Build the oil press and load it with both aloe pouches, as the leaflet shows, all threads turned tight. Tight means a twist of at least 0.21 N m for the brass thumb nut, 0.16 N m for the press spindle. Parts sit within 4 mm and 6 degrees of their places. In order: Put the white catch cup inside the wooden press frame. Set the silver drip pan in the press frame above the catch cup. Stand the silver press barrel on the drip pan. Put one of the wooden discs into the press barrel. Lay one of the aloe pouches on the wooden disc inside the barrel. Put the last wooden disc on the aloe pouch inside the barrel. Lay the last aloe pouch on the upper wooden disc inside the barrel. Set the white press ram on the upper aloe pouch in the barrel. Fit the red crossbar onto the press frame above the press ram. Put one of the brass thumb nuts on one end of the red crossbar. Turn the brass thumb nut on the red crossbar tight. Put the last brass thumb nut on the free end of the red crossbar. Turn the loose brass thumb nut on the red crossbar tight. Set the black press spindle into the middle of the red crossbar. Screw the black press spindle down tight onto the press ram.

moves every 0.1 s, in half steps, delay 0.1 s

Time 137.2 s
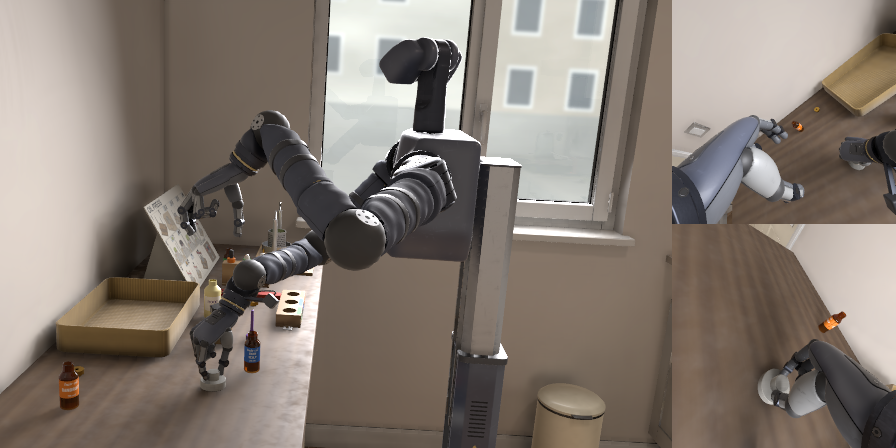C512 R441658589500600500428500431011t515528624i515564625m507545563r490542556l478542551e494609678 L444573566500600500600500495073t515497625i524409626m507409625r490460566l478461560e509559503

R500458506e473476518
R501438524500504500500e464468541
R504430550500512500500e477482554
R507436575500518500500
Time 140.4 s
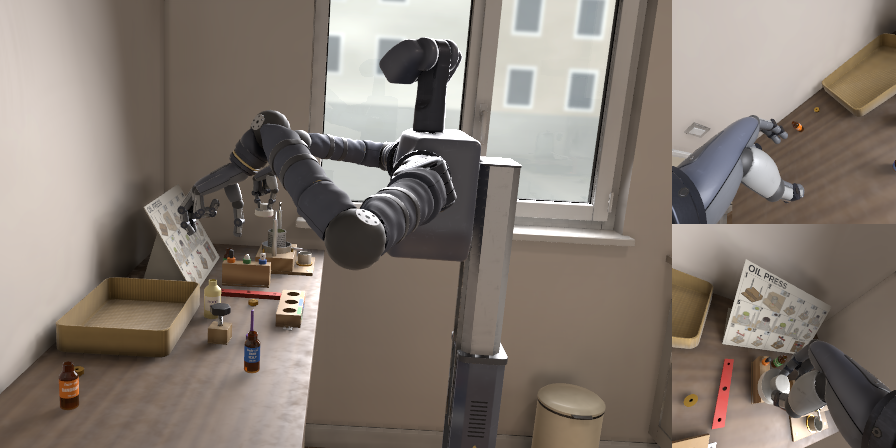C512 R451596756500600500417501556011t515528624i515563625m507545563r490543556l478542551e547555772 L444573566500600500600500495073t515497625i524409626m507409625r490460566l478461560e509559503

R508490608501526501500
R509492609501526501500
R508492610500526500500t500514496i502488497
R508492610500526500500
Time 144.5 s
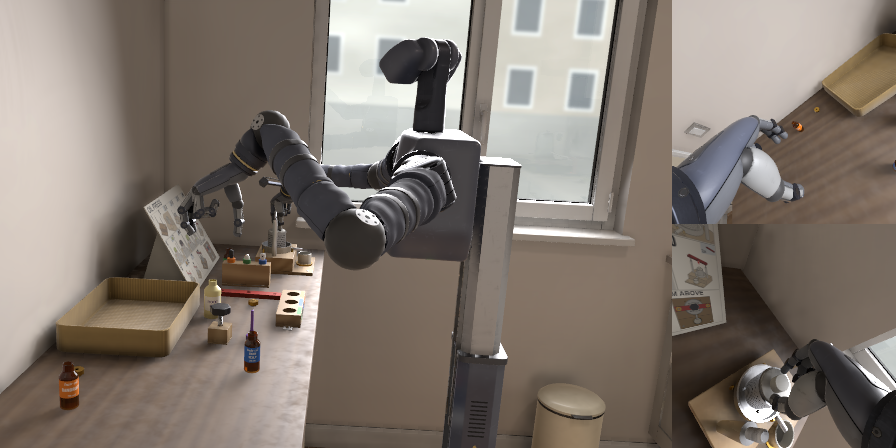C512 R456629824499600501459499591021t515522625i516572626m506543574r490541565l479540558e540573768 L444573566500600500600500495073t515497625i524409626m507409625r490460566l478461560e509559503

R500498500r500499501
R500484500r500499501l500499501
R499462499e504476507
R496436493
R492418486499502501500t500496500i500503500
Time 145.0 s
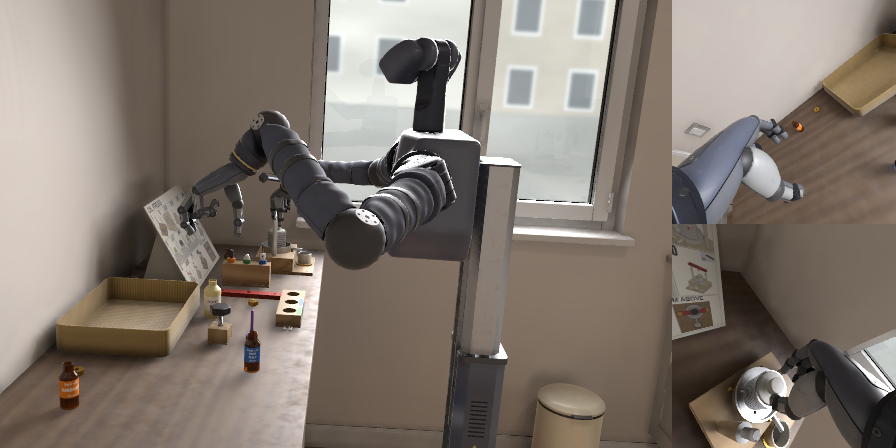C512 R456622824499600501459499591021t515522625i516572626m506543574r490540566l478539559e541569769 L444573566500600500600500495073t515497625i524409626m507409625r490460566l478461560e509559503

R475418469499506501500t500495500i500504500
R459428450499510499500
R445450436499512499500
R438470426500512500500
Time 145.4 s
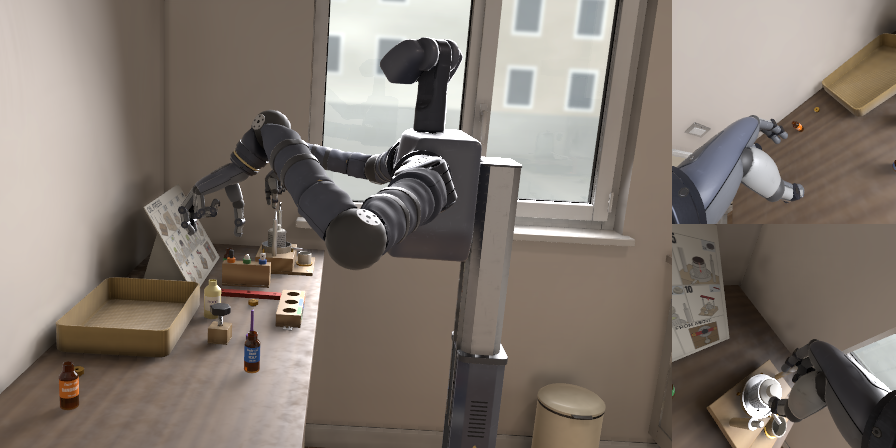C512 R448606814499600500466500594027t515518625i516576626m506543574r490540566l478539559e534570768 L444573566500600500600500495073t515497625i524409626m507409625r490460566l478461560e509559503

R434486419500514500500
R437494416500514500500
R445502413499514499500
R455510409499516499500
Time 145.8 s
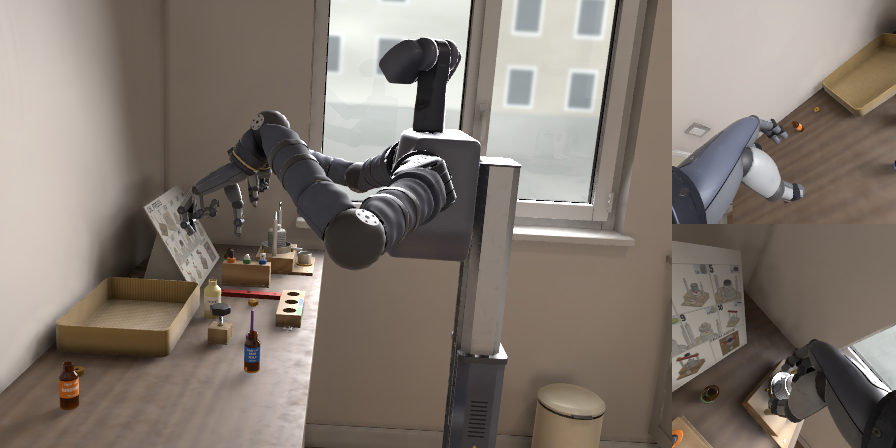C512 R434605796499600500476500597027t515517625i516576626m506543574r490540566l478539559e519576762 L444573566500600500600500495073t515497625i524409626m507409625r490460566l478461560e509559503

R467522406500516500500
R481534407501514499500
R496544408499514499500e485528479
R511552411499514499500e496532482
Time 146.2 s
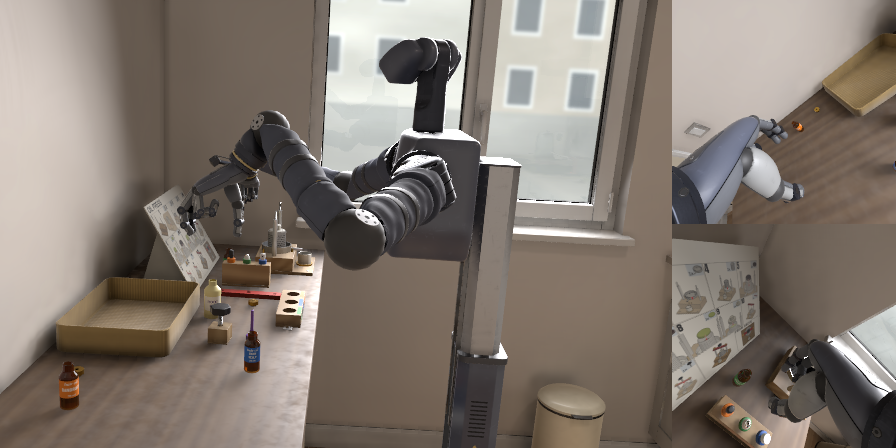C512 R430611775499600500487500599027t515517625i516576626m506543574r490540566l478539559e512582755 L444573566501600500600500495073t515497625i524409626m507409625r490460566l478461560e509559503

R522558417500512500500
R527560420500512500500
R529560421499512499500
R530560422499510499500
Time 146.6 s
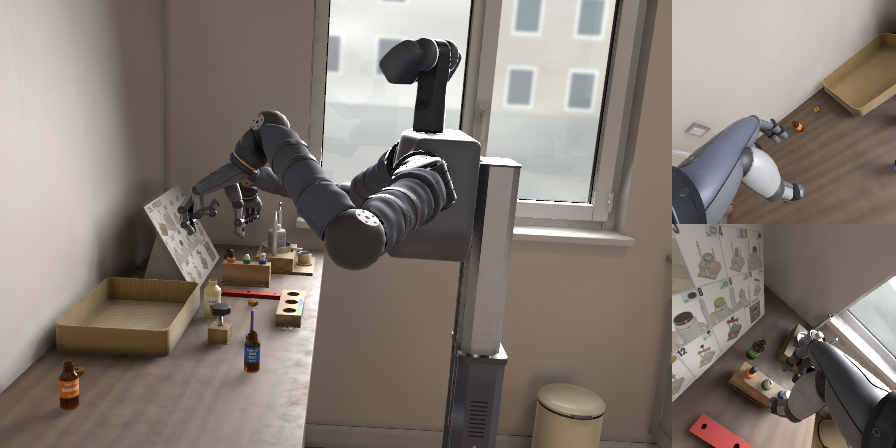C512 R435624757499600500497500600027t515517625i516576626m506543574r490540566l478539559e514591751 L444573566500600500600500495073t515497625i524409626m507409625r490460566l478461560e508559503

R530560422499510499500
R529562424499512499500e504536473
R522568442500510500500e504530476
R514572463
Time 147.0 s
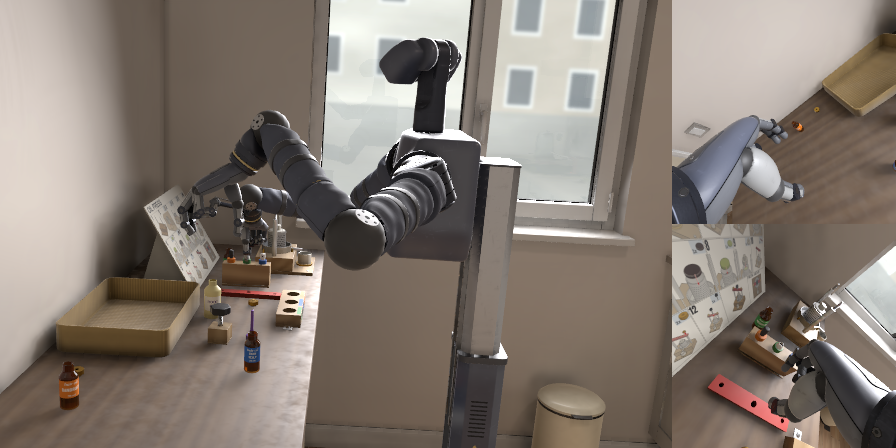C512 R441638742499600500505500600027t515517625i516576626m506543574r490540566l478539559e515600745 L444573566500600500600500495073t515497625i524409626m507409625r490460566l478461560e508559503

R507560482499502499500
R503542494
R500520500
R500506500
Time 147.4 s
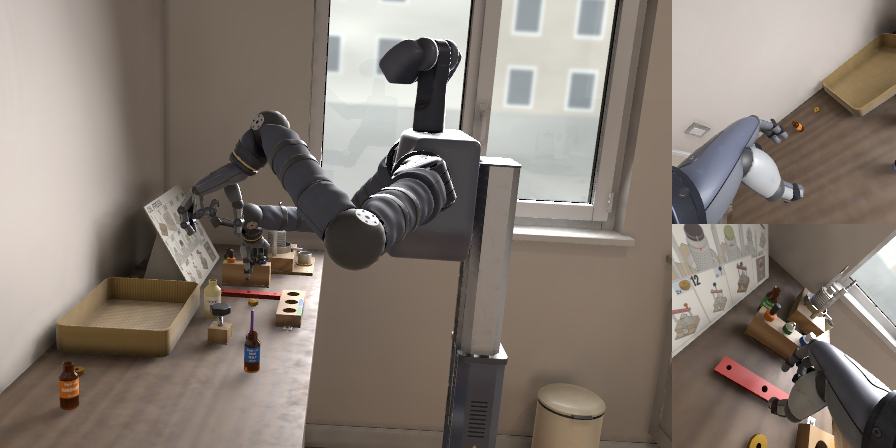C512 R442648739500600500506500600027t515517625i516576626m506543574r490540566l478539559e516603742 L444573566500600500600500495073t515497625i524409626m507409625r490460566l478461560e509559503

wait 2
Rt500499500i500502500m500500501
Rt500493501i501509501m500501512
Rt500483501i504516501m499510532
Rt500477499i506523499m499539545
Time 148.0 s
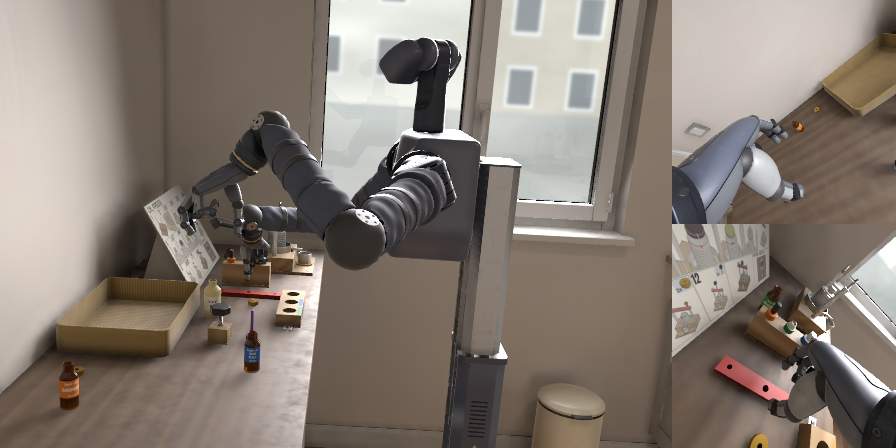C512 R442648739500600500506500600040t515510626i517586627m505544590r490540566l478539559e516603742 L444573566500600500600500495073t515497625i524409626m507409625r490460566l478461560e509559503

Rt500478498i506520498m501559536
Ri504512498m502543517
Rm501524502
Ri501501500m500511499
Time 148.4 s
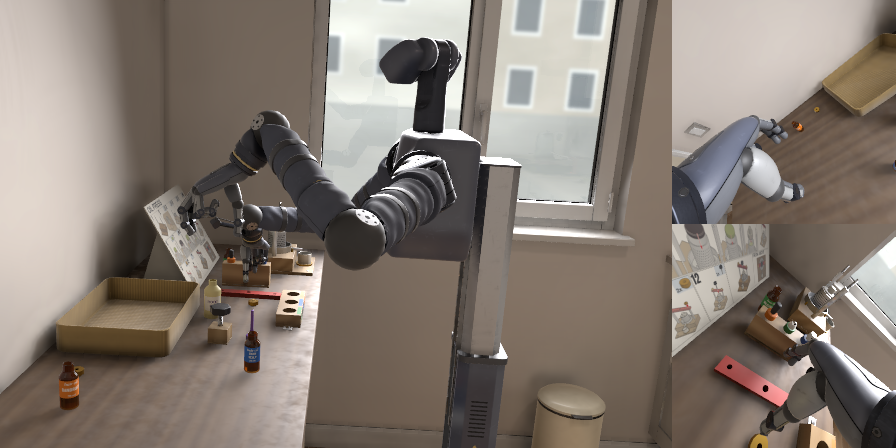C512 R442648739500600500506500600096t515488623i523606624m506599626r490540566l478539559e516603742 L444573566500600500600500495073t515497625i524409626m507409625r490460566l478461560e509559503

Rm500507499
hold
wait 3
Rt500511501i500491501m500493500
Rt500516501i500485501m500488500
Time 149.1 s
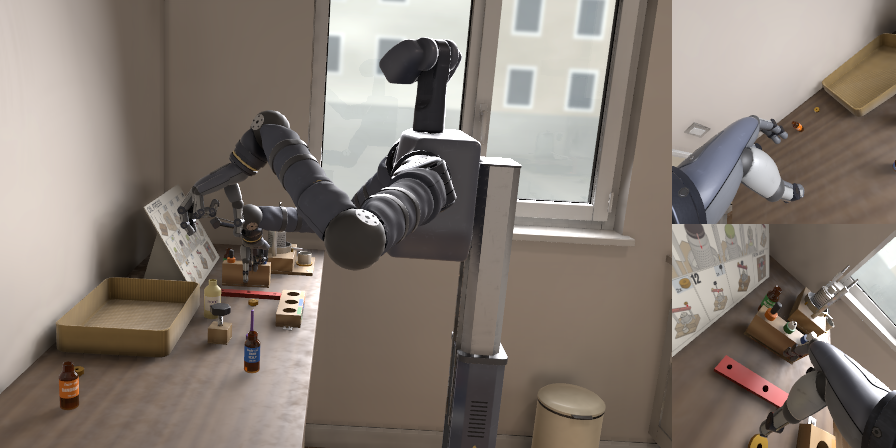C512 R442648739500600500506500600096t515488623i524605624m506606625r490540566l478539559e516603742 L444573566500600500600500495073t515497625i524409626m507409625r490460566l478461560e509559503

Rt500514500i500487500m500488500
Rt500505500i500490500m500488500
Rt500505500m500495500
Rm500495500
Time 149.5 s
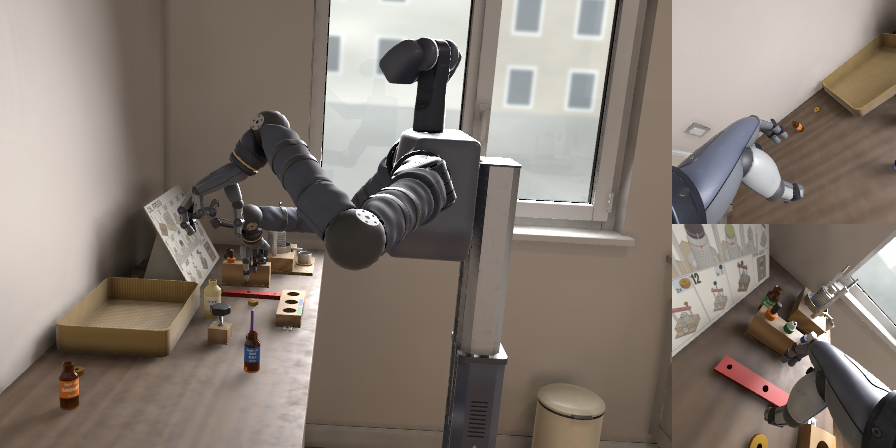C512 R442648739500600500506500600071t515504624i523588625m506590625r490540566l478539559e516603742 L444573566500600500600500495073t515497625i524409626m507409625r490460566l478461560e509559503

Rt500506500m500499500
Rt500501500m500498500
R500504500t500505500i500493500m500491500
R500516500t500505500i500490500m500488500
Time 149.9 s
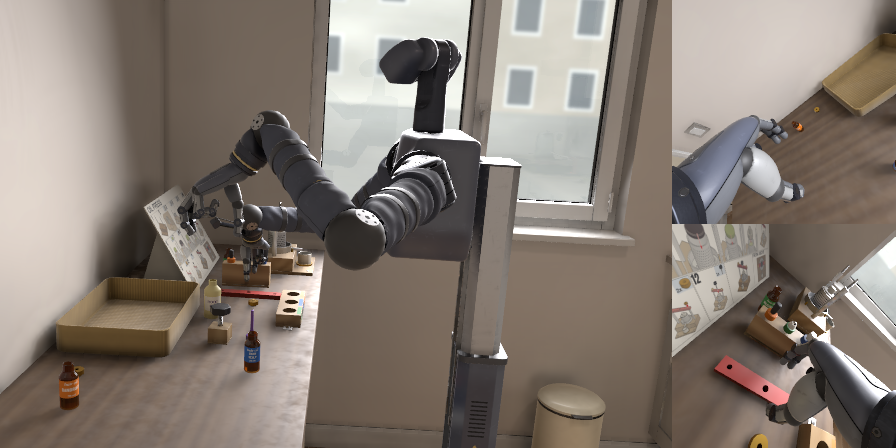C512 R442648739500600500506500600063t515508624i523586626m506587625r490540566l478539559e516603742 L444573566500600500600500495073t515497625i524409626m507409625r490460566l478461560e509559503

R500528500t500505500i500496500m500495500
R499538501t500504500i500496500m500496500
R499542501t500504500
R500540500t500501500i500499500m500499500
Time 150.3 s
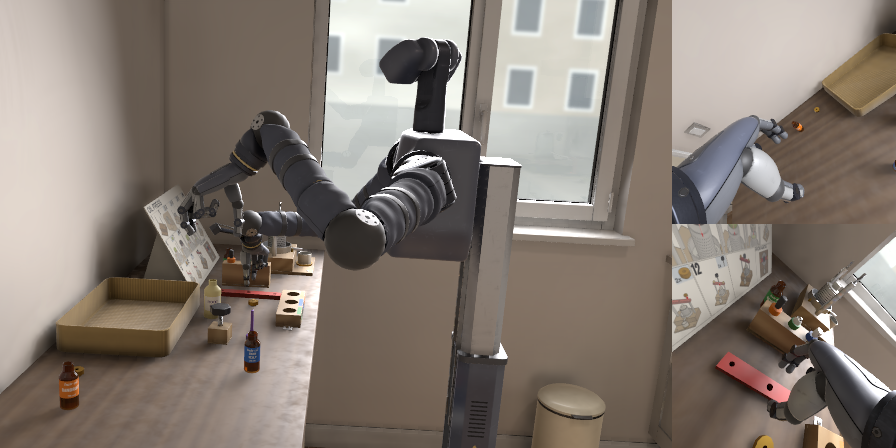C512 R442655739500600500506500600049t515514624i523578626m506578625r490540566l478539559e517606740 L444573566500600500600500495073t515497625i524409626m507409625r490460566l478461560e509559503

R501536501t500507499i500496499m500496499r500500499l501500499
R501530501t500505500i500494500m500494500r500501500l501500500
R500520500t500511500i500488500m500489500
R500510500t500510500m500491500r500500501
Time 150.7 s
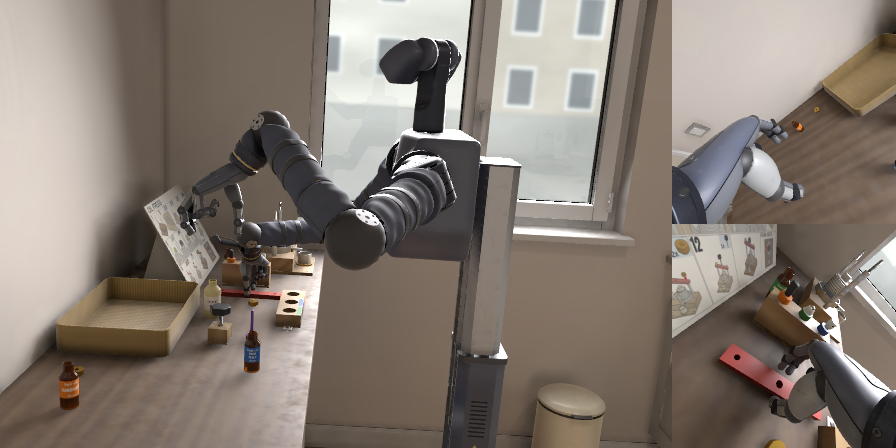C512 R442662740500600500506500600037t515520624i523572625m506572625r490540566l479539559e517607738 L444573566500600500600500495073t515497625i524409626m507409625r490460566l478461560e509559503

Rt500506499i500497499m500497499r500500499
Rt501514497i499494498m500495498r500500497l500500498
Rt502523493i499489497m500490496
Ri499489497r500500497l501500497
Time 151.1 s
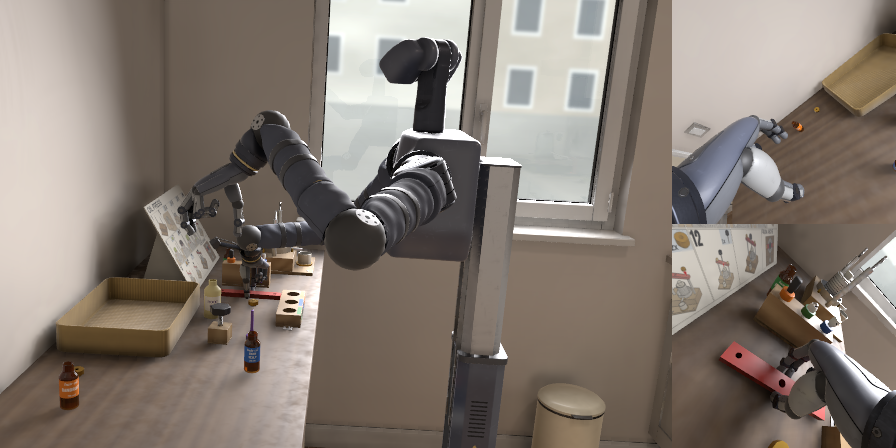C512 R442663739500600500506500600026t515526624i523567625m506567625r490540564l479539558e518608738 L444573566500600500600500495073t515497625i524409626m507409625r490460566l478461560e509559503

Rt502523493i499487497m499488496r500500497
Rr500500497l501501497
Rt502523492i498487496r500500497
Rt503524492r500500497l500500498
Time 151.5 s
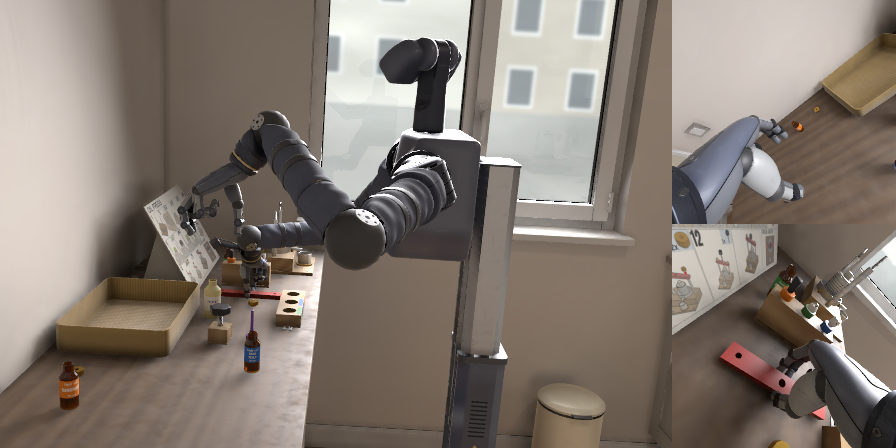C512 R442663740500600500506500600025t515527624i524566625m506566625r490540561l479539555e518607738 L444573566500600500600500495073t515497625i524409626m507409625r490460566l478461560e509559503

Rl500500498
R500492500r500501497
R500476500
R499450501t502524492l500501499e496482518
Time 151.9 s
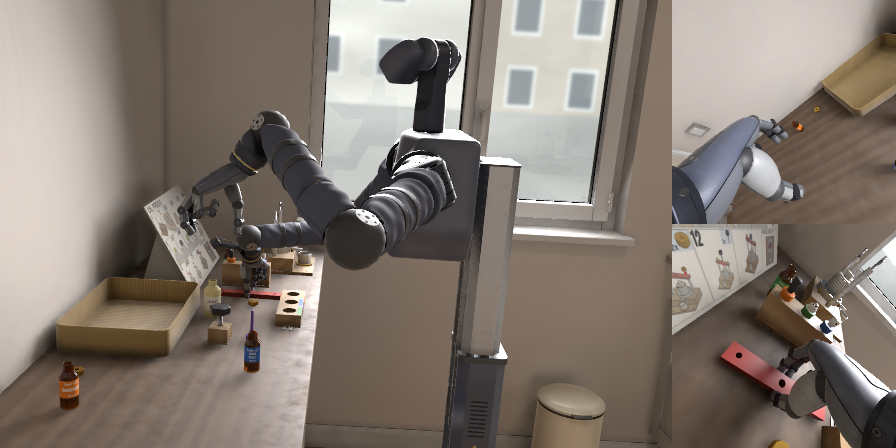C512 R442662739500600500506500600024t515527624i523566625m506566625r491541558l479540553e518607739 L444573566500600500600500495073t515497625i524409626m507409625r490460566l478461560e509559503

R499422507500496500500
R494406517500490500500r499501499l500501499
R488402531500484500500
R484406547500478500500
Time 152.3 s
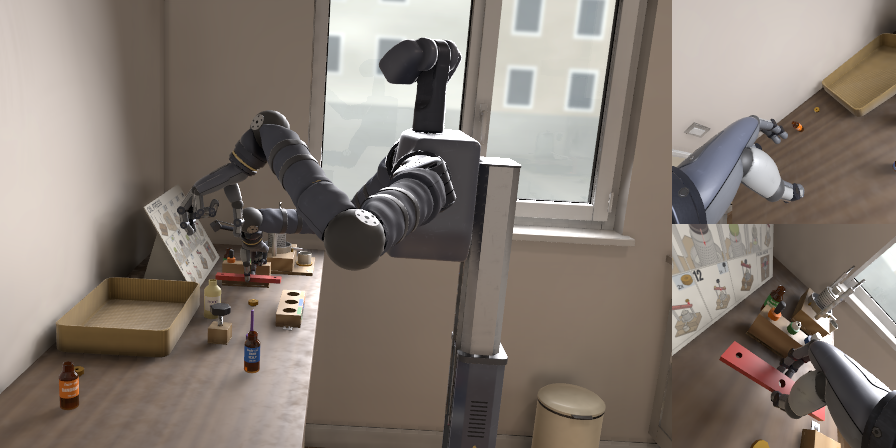C512 R441645742500600500500500600024t515527624i523566625m506566625r490542556l479541551e517600746 L444573566500600500600500495073t515497625i524409626m507409625r490460566l478461560e508559503

R478414561500472500500
R474422571500466500500
R473426575500462500500e514442545
R473428578500462500500e515442541
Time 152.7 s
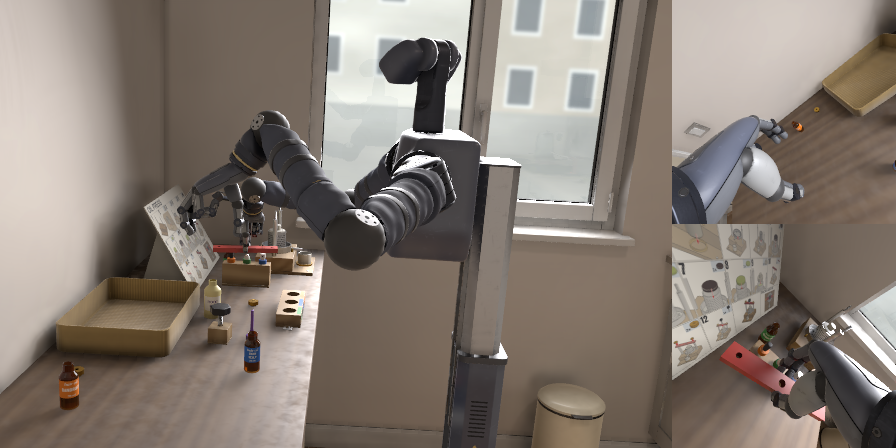C512 R436627756500600500478500597024t515527624i523566625m506566625r490542556l478541551e519589755 L444573566500600500600500495073t515497625i524409626m507409625r490460566l478461560e508559503

R473428578500462500500
R475430578501460501500
R484432580500458503500
R495438586499454501500
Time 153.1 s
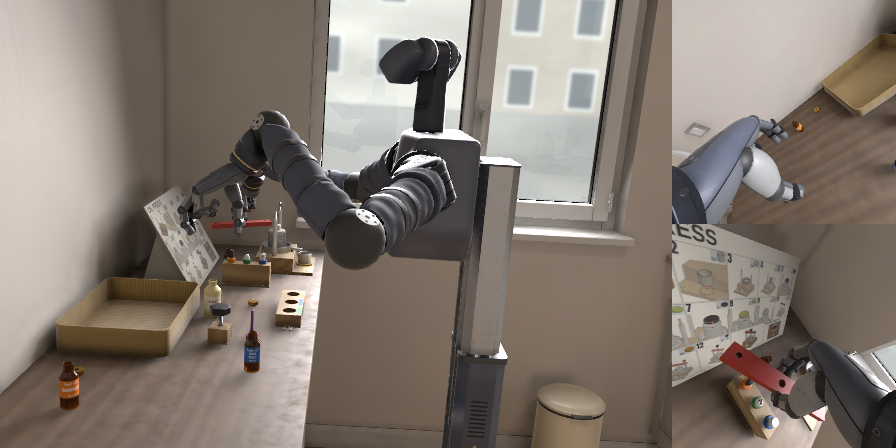C512 R430612773500600500450500586024t515527624i523566625m506566625r490542556l478541551e522578762 L444573566500600500600500495073t515497625i524409626m507409625r490460566l478461560e509559503

R509444592500452500500
R523454595501450501500
R538464592501446501500
R550474591500446500500
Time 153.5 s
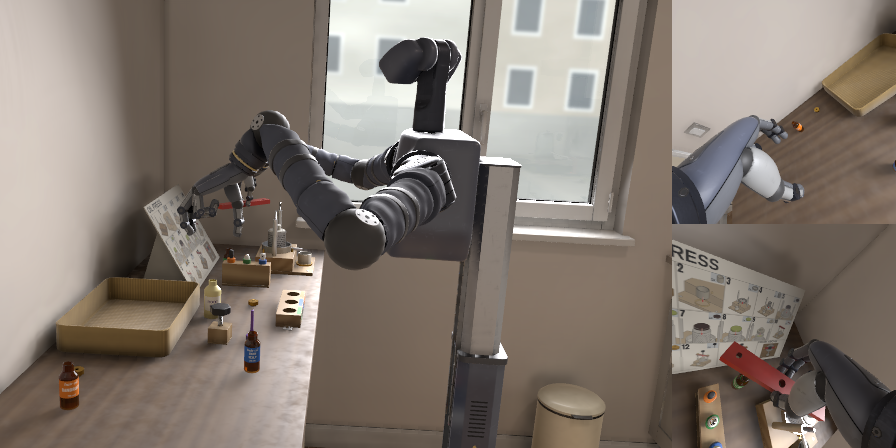C512 R433601793500600500422501562024t515527624i523566625m506566625r490542556l478541551e531569768 L444573566500600500600500495073t515497625i524409626m507409625r490460566l478461560e509559503

R562482588500448500500
R566488584501450501500
R567492583501450501500
R565500577500452500500
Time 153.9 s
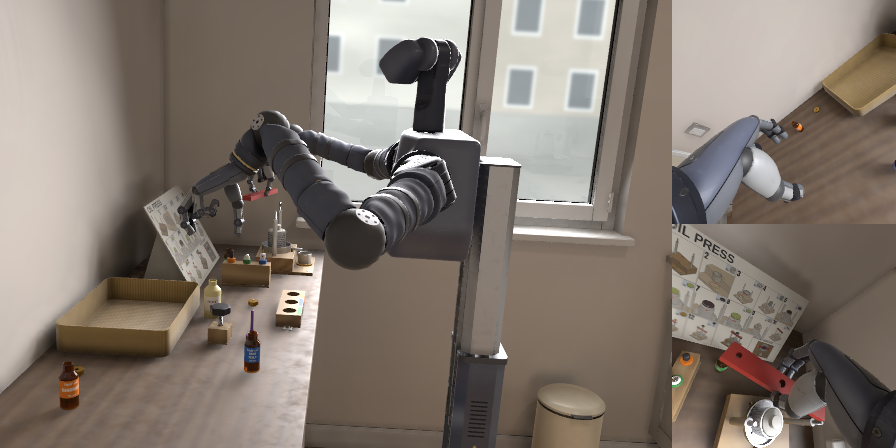C512 R446597813500600500404500528024t515527624i523566625m506566625r490542556l478541551e537563770 L444573566500600500600500495073t515497625i524409626m507409625r490460566l478461560e509559503

R552518561500460500500
R535534541501472499500
R515538518501486499500
R506530503
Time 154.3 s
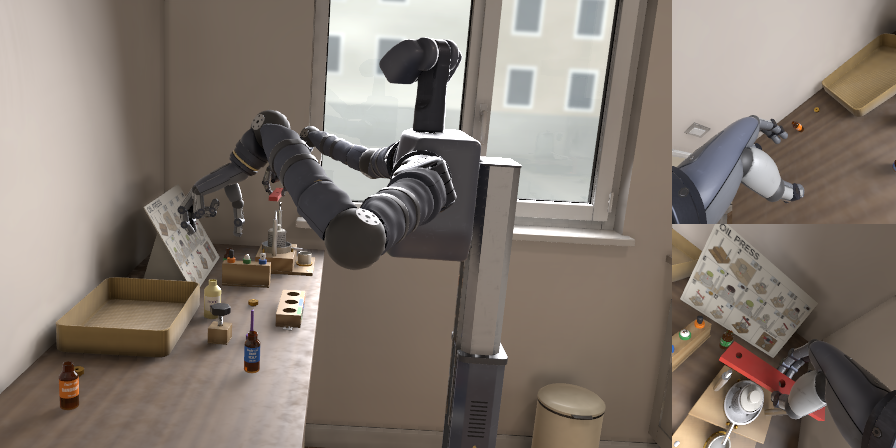C512 R456602825500600499400500503024t515527624i523566625m506566625r490542556l478541551e531564769 L444573566500600500600500495073t515497625i524409626m507409625r490460566l478461560e509559503

R503514497
hold
hold
hold
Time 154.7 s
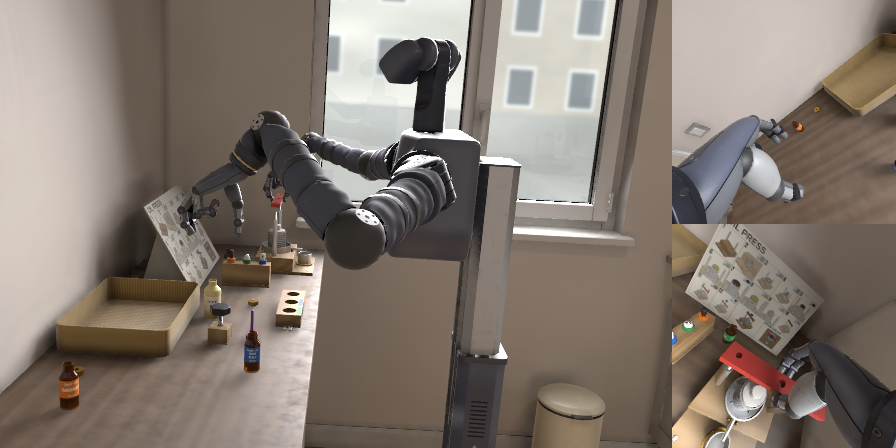C512 R456605825500600500400500502024t515527624i523566625m506566625r490542556l478541551e532565769 L444573566500600500600500495073t515497625i524409626m507409625r490460566l478461560e509559503

R499510499503500500500
R500520497
R500524497503500500500
R499524499501500501500
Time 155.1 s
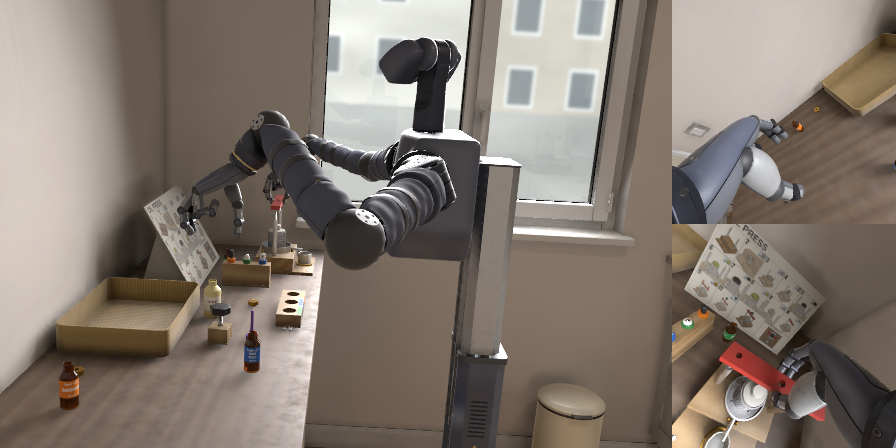C512 R456609825500600501400500502024t515527624i523566625m506566625r490542556l478541551e533567769 L444573566500600500600500495073t515497625i524409626m507409625r490460566l478461560e509559503

R499526499
R501526499
R501524499
R501520499
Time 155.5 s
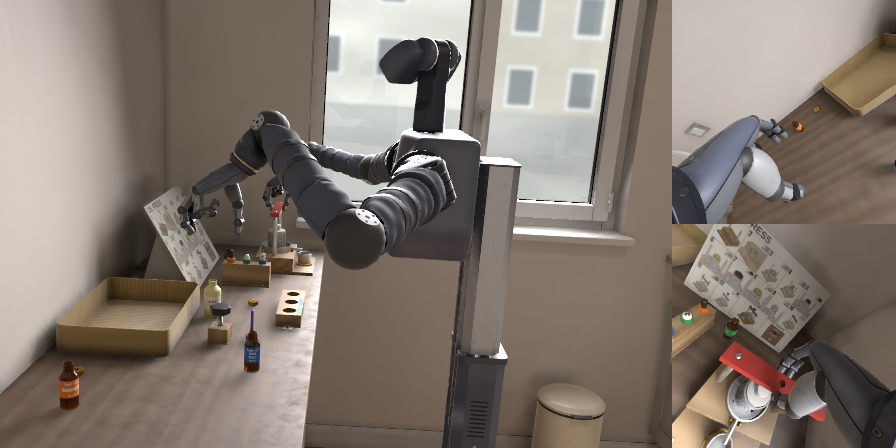C512 R456615824500600501400500502024t515527624i523566625m506566625r490542556l478541551e533569768 L444573566500600500600500495073t515497625i524409626m507409625r490460566l478461560e509559503

R500510500
hold
hold
hold
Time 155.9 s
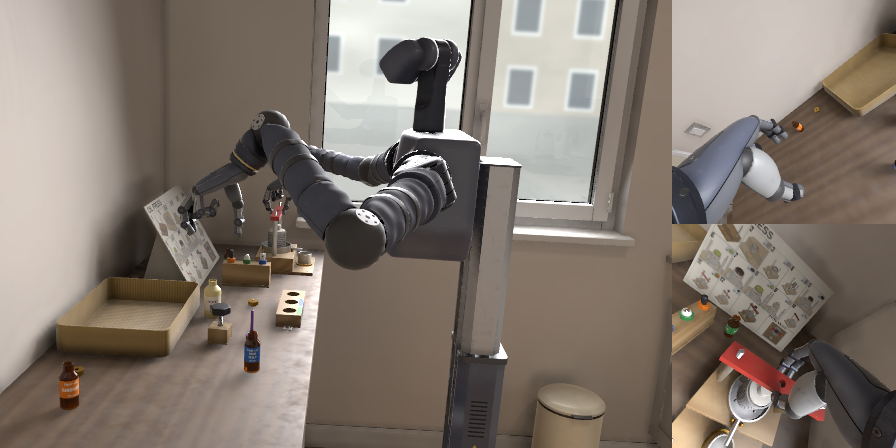C512 R456617824500600501400500502024t515527624i523566625m506566625r490542556l478541551e532570768 L444573566500600500600500495073t515497625i524409626m507409625r490460566l478461560e509559503

R500502500t501519494i499491497m500491497r500501500l500501500
Rt500506498i500497499m500497499l500501500
Rt500499500i500501500m500501500r500499500l500499500
Rt500498500i500502500m500502500r500499500l500499500
Rt500497500i500503500m500503500
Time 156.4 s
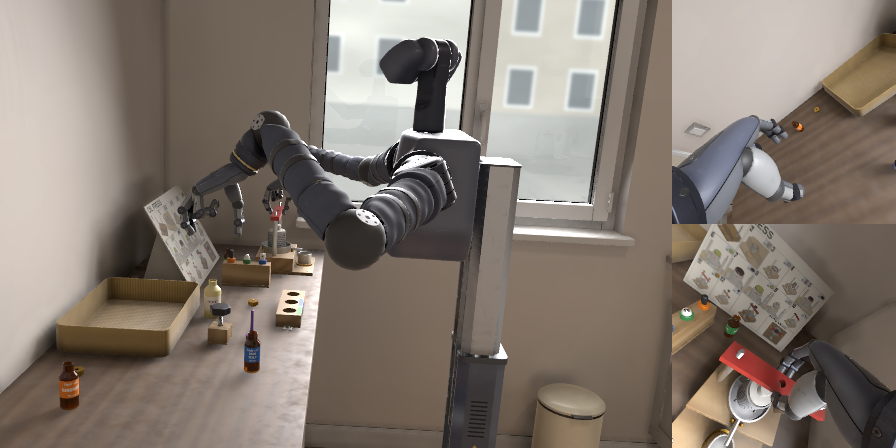C512 R456617824500600501400500502028t515525624i524568625m506568625r490541556l478541551e532570768 L444573566500600500600500495073t515497625i524409626m507409625r490460566l478461560e509559503

Rt500496500i500504500m500504500
Rt500494500i500506500m500506500r500499504l501500501
Rt500496500l501499505
R501498499r500499507
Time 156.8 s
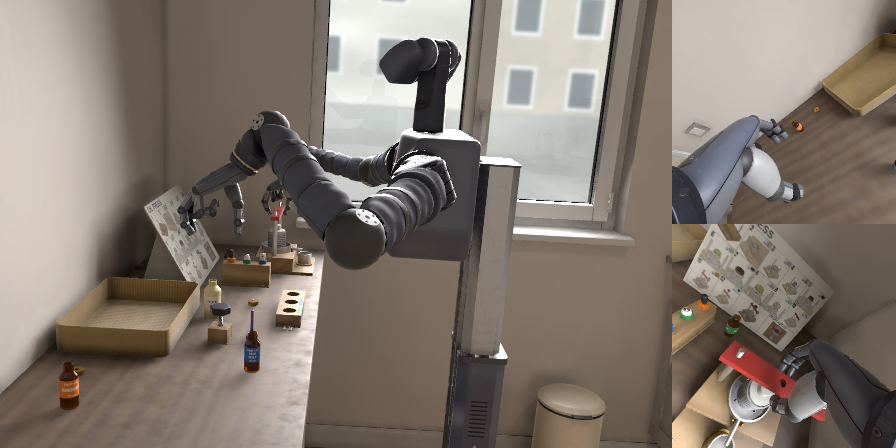C512 R456617824500600501400500502040t515519624i524574625m506574625r490540559l478540553e532570768 L444573566500600500600500495073t515497625i524409626m507409625r490460566l478461560e509559503

Rl500499503
Rr500500504l500500502
hold
Rr500500502l500500502
Rm501500500
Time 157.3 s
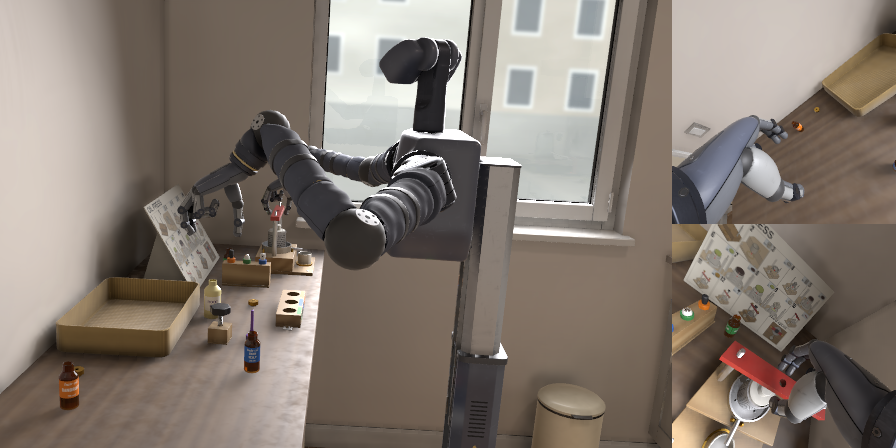C512 R456617824500600501400500502041t515519624i524575625m506575625r490540566l478539558e533570768 L444573566500600500600500495073t515497625i524409626m507409625r490460566l478461560e509559503

Rl501500502
R500496500
R500480500
R499460499
R496434490500502500500
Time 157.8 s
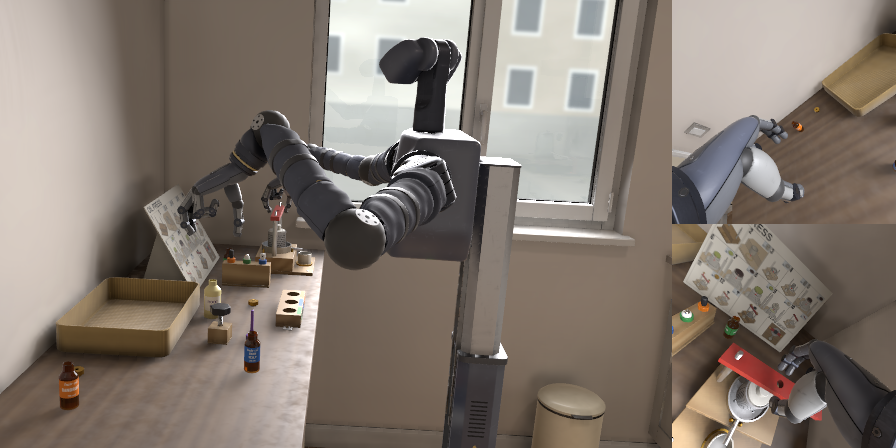C512 R456613824500600501400500502041t515519624i524575625m507575625r490540566l479540559e533568768 L444573566500600500600500495073t515497625i524409626m507409625r490460566l478461560e509559503

R489420477500506500500t500499500i500502500m500502500e521468513
R472438452500512500500
R457472425500518500500
R448508411497522500500
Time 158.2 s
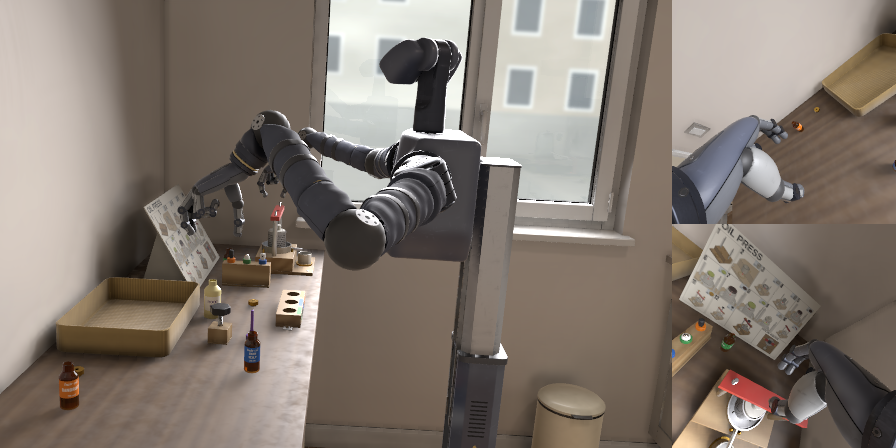C512 R450600814500600502401500511044t515518624i524576625m507577625r490540566l479540559e539563770 L444573566500600500600500495073t515497625i524409626m507409625r490460566l478461560e508559503

R448532411497522500500
R450548415497522500500
R454558422499520501500
R466572440499514501500
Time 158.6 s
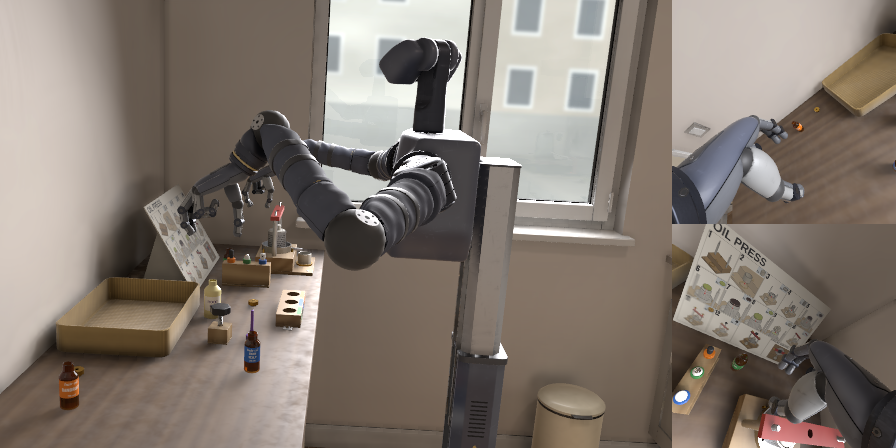C512 R439610796500600501404500527044t515518624i524577625m507577625r490540566l479540559e540567770 L444573566500600500600500495073t515497625i524409626m507409625r490460566l478461560e508559503

R480580463499510501500
R490568484
R496546496
R500524500500500500500
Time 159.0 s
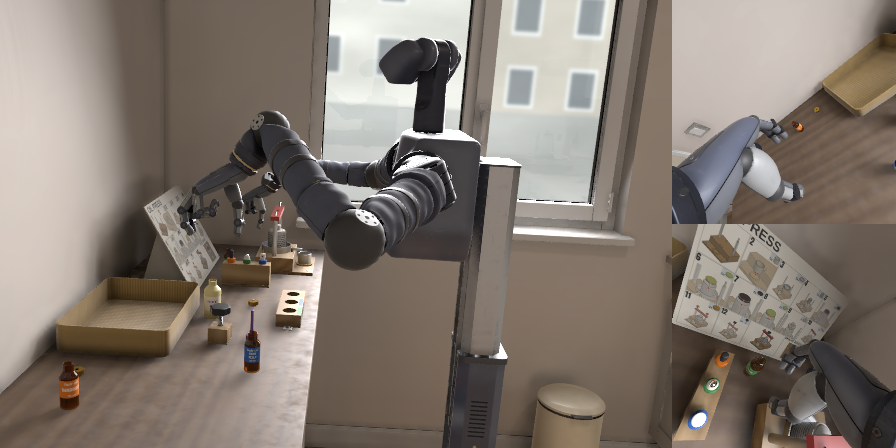C512 R436624790500600500405500531044t515518624i524577625m507577625r490540566l479540559e538574768 L444573566500600500600500495073t515497625i524409626m507409625r490460566l478461560e508559503

hold
hold
hold
hold
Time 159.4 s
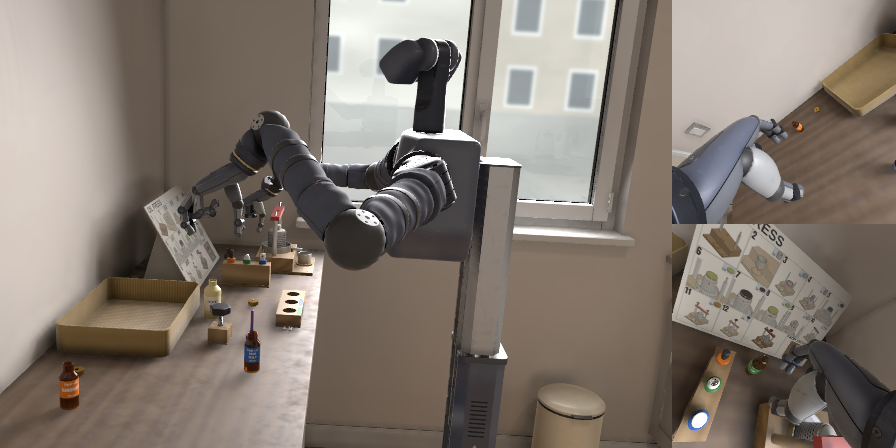C512 R436625791500600500405500531044t515518624i524577625m507577625r490540566l479540559e538574768 L444573566500600500600500495073t515497625i524409626m507409625r490460566l478461560e508559503

hold
B500500501
B500500504
B500500505
hold
B500500502
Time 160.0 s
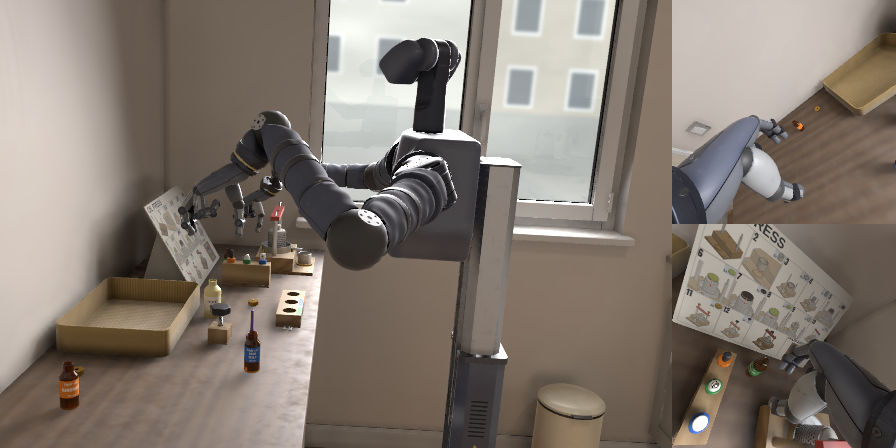C512 R435625789500600500405500530044t515518624i524577625m507577625r490540566l479540559e537574767 L445573565500600500600500496073t515497625i524409626m507409625r490460566l478461560e510559503

B500500503
B500500504
B500500506
B500500508
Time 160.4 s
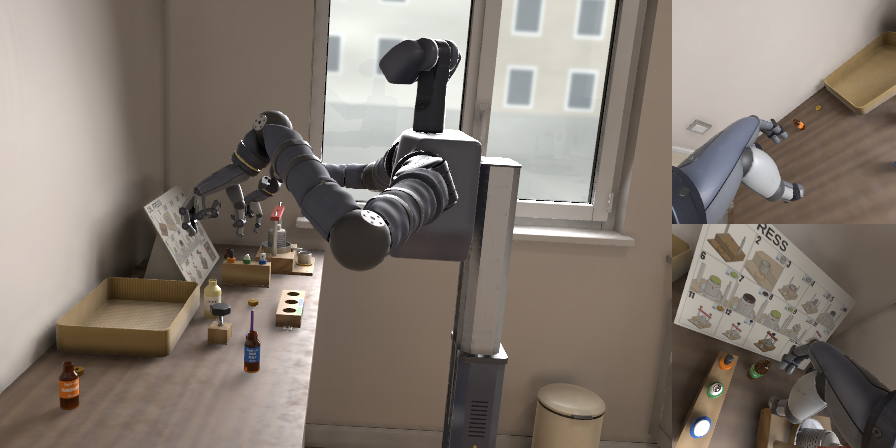C512 R434625788500600500404500529044t515518624i524577625m507577625r490540566l479540559e535574767 L445573564500600500600500497073t515497625i524409626m507409625r490460566l478461560e511559502

B500500510
B500500511
B500500512
B500500513
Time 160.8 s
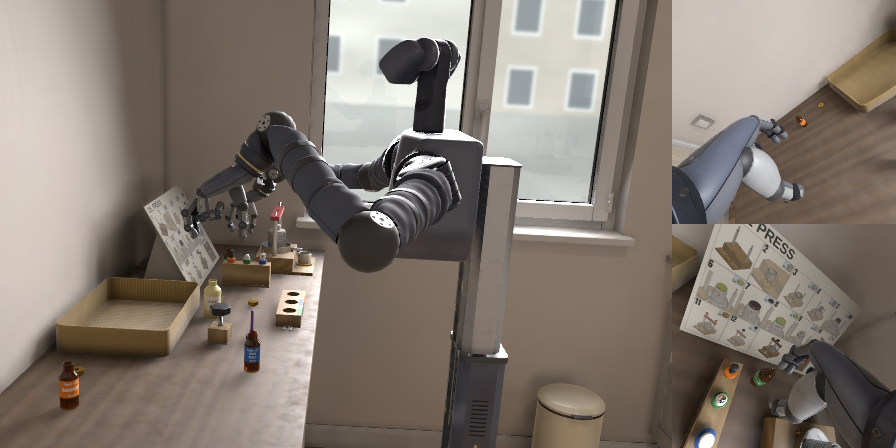C512 R429625784500600500403500526044t515518624i524577625m507577625r490540566l479540559e531574766 L447573560500600500600500500073t515497625i524409626m507409625r490460566l478461560e516559501

B500500514
B500500515
B500500516
B500500517
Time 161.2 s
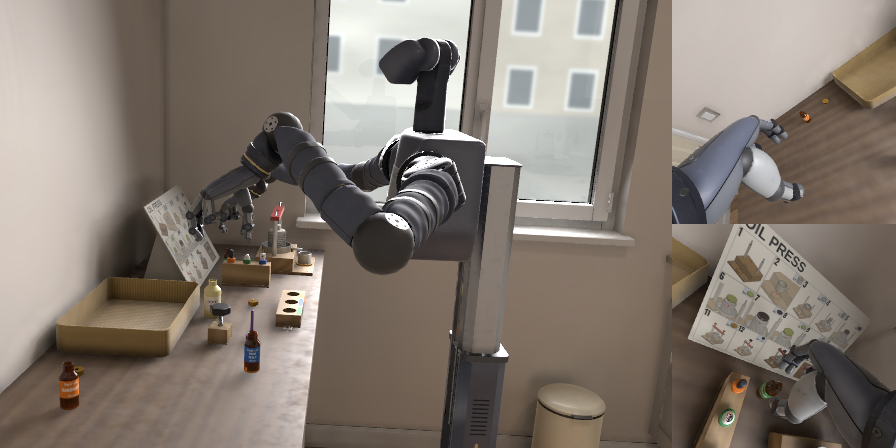C512 R422625778500600500402500522044t515518624i524577625m507577625r490540566l479540559e525574764 L451573555500600500600500504073t515497625i524409626m507409625r490460566l478461560e522559499

B500500517
B500500517
B500500517
B500500518
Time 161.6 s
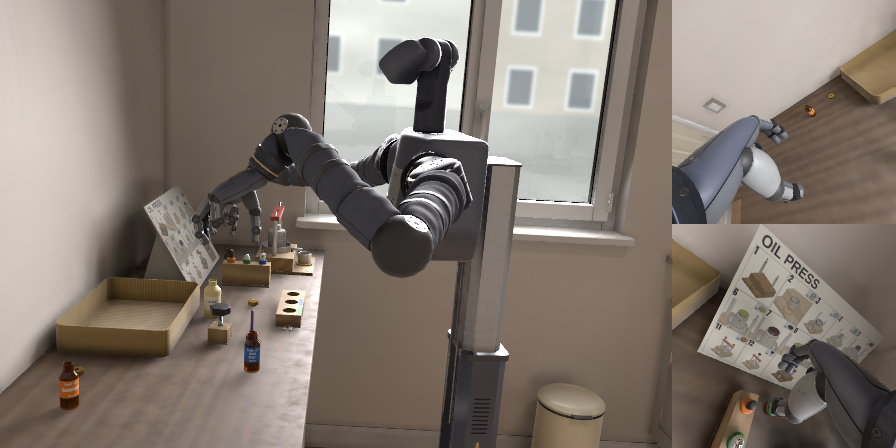C512 R415625770500600500401500517044t515518624i524577625m507577625r490540566l479540559e518574762 L455573549500600500600500509073t515497625i524409626m507409625r490460566l478461560e529559496

B500500518
B500500517
B500500516
B500500515
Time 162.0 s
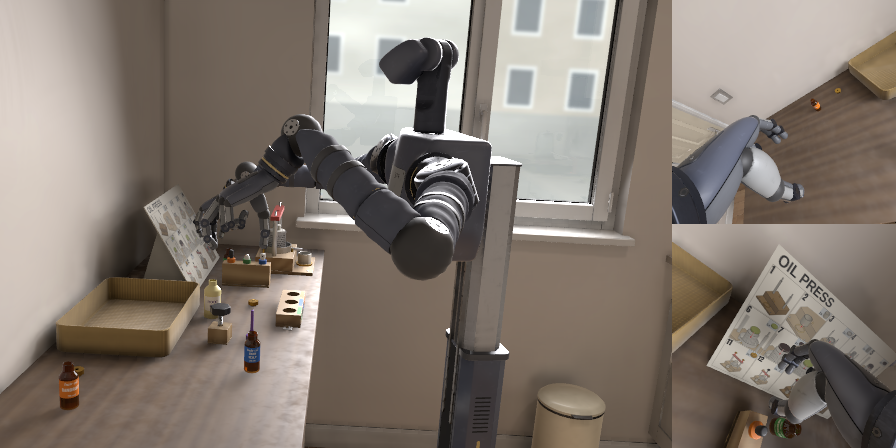C512 R408625762500600500401500511044t515518624i524577625m507577625r490540566l479540559e511574759 L459573543500600500599500515073t515497625i524409626m507409625r490460566l478461560e536559495

B500500514
B500500513
B500500513
B500500512
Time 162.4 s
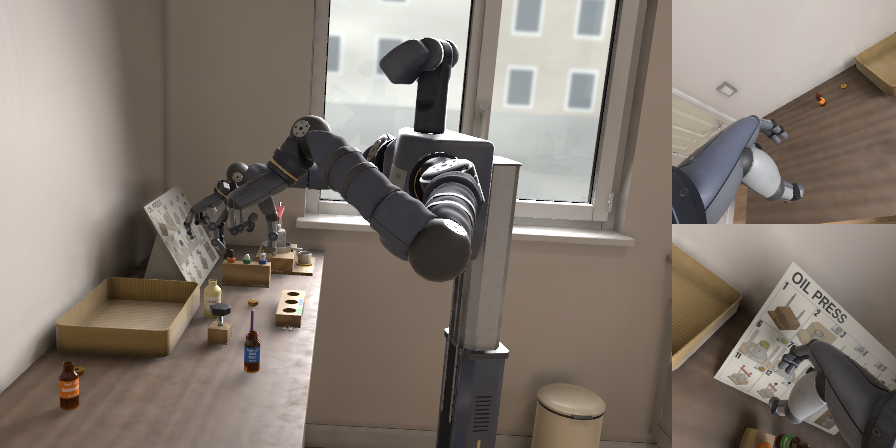C512 R402625755500600500400500507044t515518624i524577625m507577625r490540566l479540559e506574757 L463573539500600500598500519073t515497625i524409626m507409625r490460566l478461560e542559494

B500500510
B500500508
B500500507
B500500505
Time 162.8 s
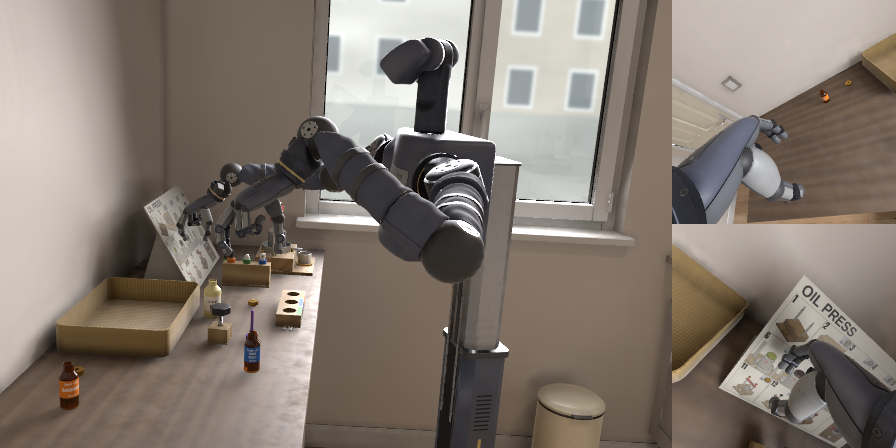C512 R399625750500600500400500504044t515518624i524577625m507577625r490540566l479540559e502574755 L466573536500600500598500522073t515497625i524409626m507409625r490460566l478461560e546559493

B500500503
B500500502
hold
hold
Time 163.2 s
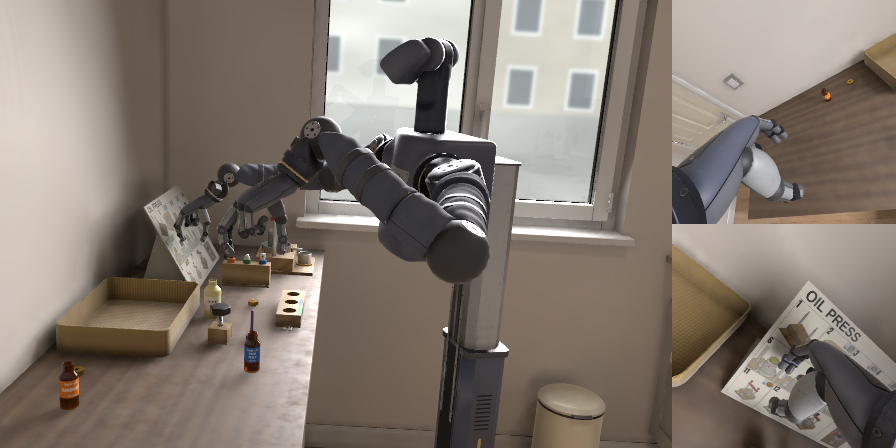C512 R398625749500600500400500503044t515518624i524577625m507577625r490540566l479540559e501574755 L467573535500600500597500523073t515497625i524409626m507409625r490460566l478461560e547559493

B500500501
hold
B500500502
B500500503
